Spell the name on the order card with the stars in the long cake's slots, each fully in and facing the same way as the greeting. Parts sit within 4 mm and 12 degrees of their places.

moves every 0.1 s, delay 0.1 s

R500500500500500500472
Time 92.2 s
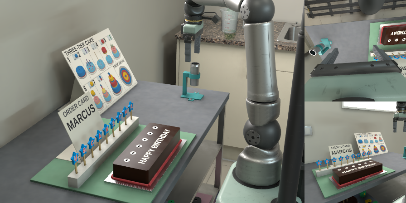C523 R538633683500600500464500407110e578571601

R495502497500495500500
R486504493500488500500
R473508488500482500500
R461512483500478500472
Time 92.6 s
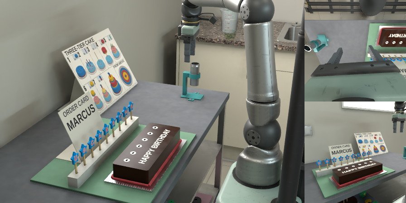C523 R530636679500600500484500401067e577571601

R454515479500475500500
R452516477500473500500
R452517477500471500500
R452518477500469500472
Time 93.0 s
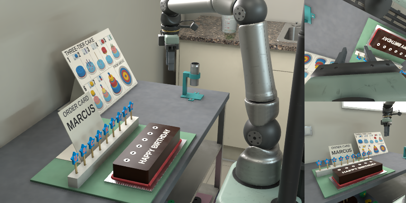C523 R511642670501600500521500402054e570572603

R453520478500469501500
R454522478500469501500
R455524479500470500500
R456527480500471500500
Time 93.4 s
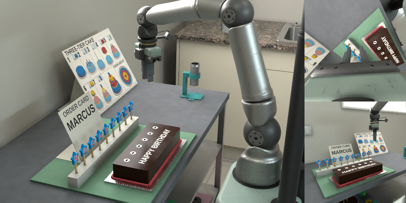C523 R491651660501600500563500423026e560575605

R461531482500472501500
R468534485500474501500
R479530489500478500500
R489523495500481500500
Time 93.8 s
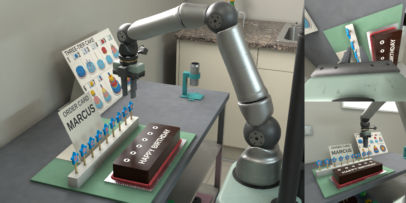C523 R477665653501600500588500453026e550580609

R496513499500487501500
hold
R500501499
R501500499500500500500
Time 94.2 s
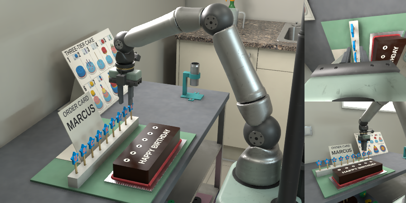C523 R475669653500600500593500464026e549580610

hold
R500505500
R500514500
R499522500
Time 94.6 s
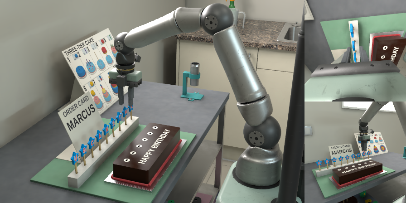C523 R476672653500600500593500464026e549581610

R499525500
R500522500
R500514500
R500507500
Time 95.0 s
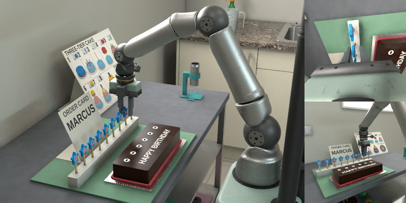C523 R475681653500600500593500464026e546582612

R500502500
hold
R500500500500500500482
R500500500
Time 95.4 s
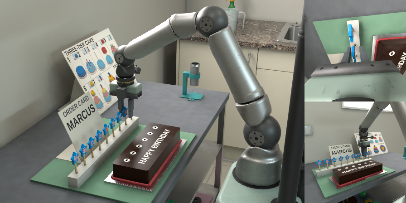C523 R475681653500600500593500464024e546583612

hold
hold
R500498500
R500490500
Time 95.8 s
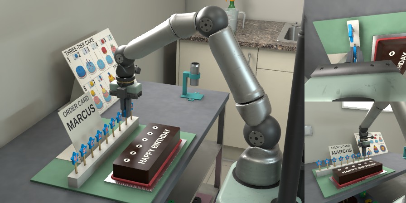C523 R476680653500600500593500464007e546582612

R500481500
R500470500
R501464496
R507471482
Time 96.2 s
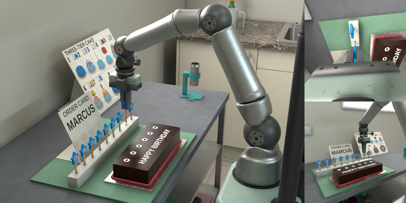C523 R476669652500600500593500464007e550580610

R511482468
R508492457
R503498451
R499500448
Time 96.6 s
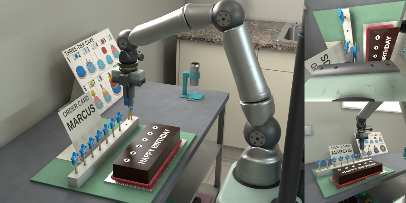C523 R479664635500600500593500464007e558575602

R497500447
R496500448
R496500448
R496500448
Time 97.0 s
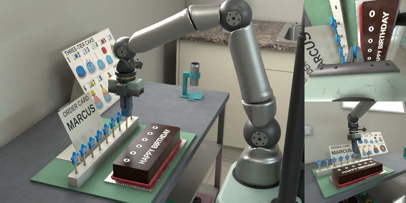C523 R478664611500600501593500464007e561574595

R496500447
R497500447
R499501449
R502502453
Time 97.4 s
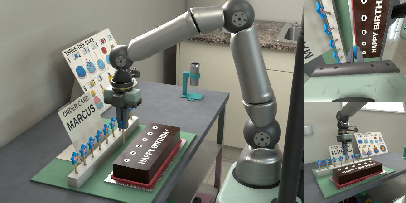C523 R476664588500600501593500464007e561573591

R506504459
R508506473
R508506485
R505503495
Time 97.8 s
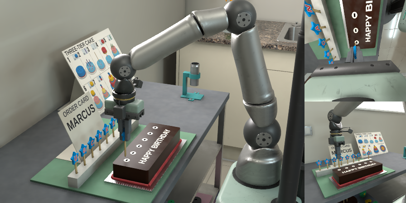C523 R480667575500600501593500464007e562573588

hold
hold
R500500500
hold
R500502500
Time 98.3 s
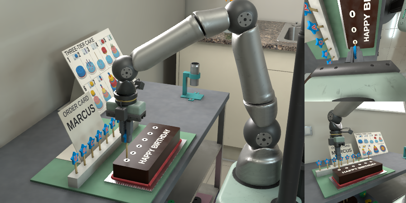C523 R480667575500600500593500464007e562573588

R499505501
R499510501
R500514500
R500517500
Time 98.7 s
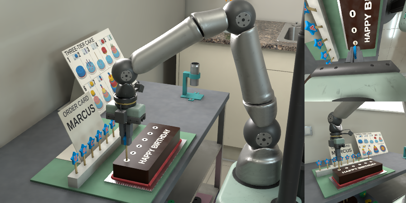C523 R480671575500600500593500464007e561574588

R500517500
R500513500
R500509500
hold
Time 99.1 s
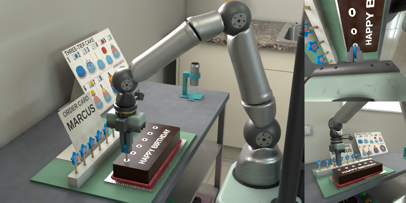C523 R480677575500600500593500464007e558574589

hold
hold
R500500500500500500519
hold
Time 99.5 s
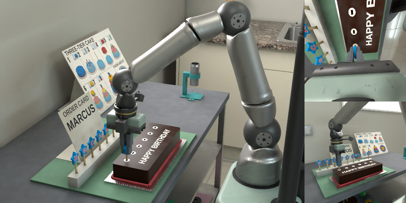C523 R480677575500600500593500464024e558574589

hold
hold
R500498500
R500490500
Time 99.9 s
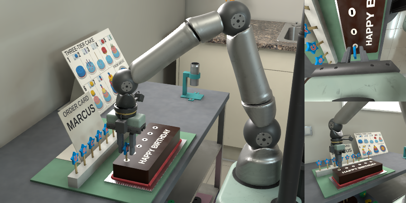C523 R480677575500600500593500464026e558574589

R500480500
R498472502
R494470507
R485481519
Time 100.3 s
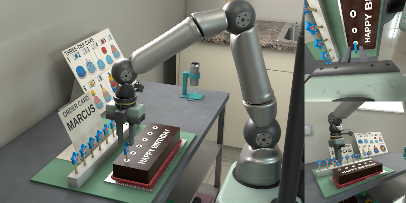C523 R479666576500600500593500464026e562573589

R475494530
R468504538
R467508540
R468510539
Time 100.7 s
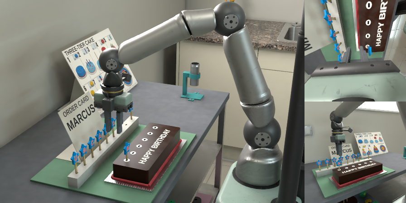C523 R466666592500600500593500464026e551577593

R472509534
R480506525
R487503515
R494501507
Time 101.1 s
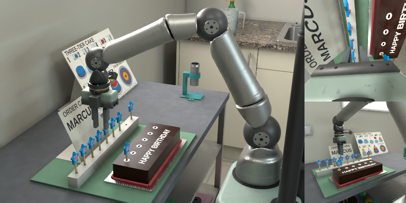C523 R456668603500600500593500464026e542582598

hold
hold
hold
R500509499
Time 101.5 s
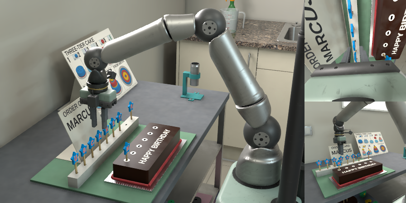C523 R456669604500600500593500464026e542582598

R500519499
R500525500
R500525500
R500519500
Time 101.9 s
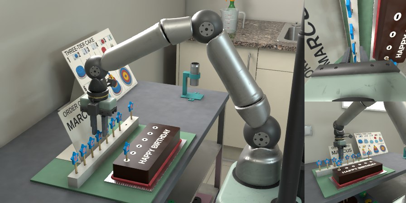C523 R456678604500600500593500464026e539583599

R500510500
R500504500
hold
hold
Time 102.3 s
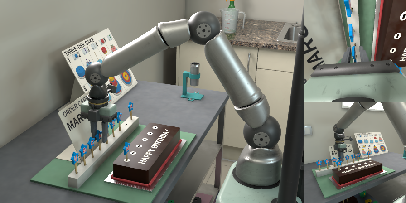C523 R456681604500600500593500464026e538584599

R500500500500500500482
hold
hold
hold
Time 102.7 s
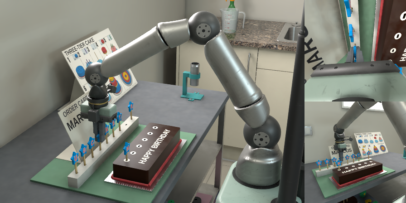C523 R456681604500600500593500464007e538584599

R500499500
R500491500
R500482500
R500471500
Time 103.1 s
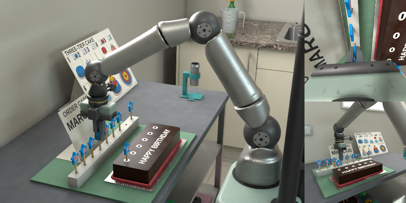C523 R456677604500600500593500464007e539583599

R502464498
R515469492
R529480484
R539491476
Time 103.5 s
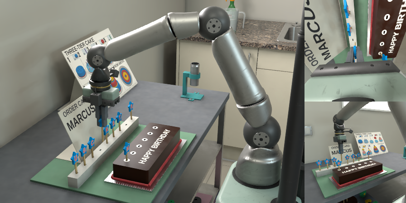C523 R462665600500600500593500464007e549578596

R542498473
R541502474
R536504478
R526505485
